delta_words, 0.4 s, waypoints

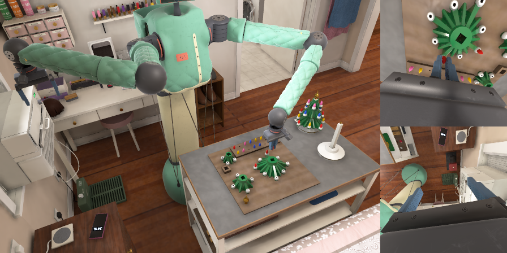R -665 583 931, 0 100 0, -88 0 -47, 110. L 352 1070 1038, -1 100 0, -92 0 -38, 10. Base. Camera 1977, -6 65 76, 100 9 0

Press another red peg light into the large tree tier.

R left 1 tipaway 0 L right 73 down 16 near 47 tipright 1 close 10 B500501500
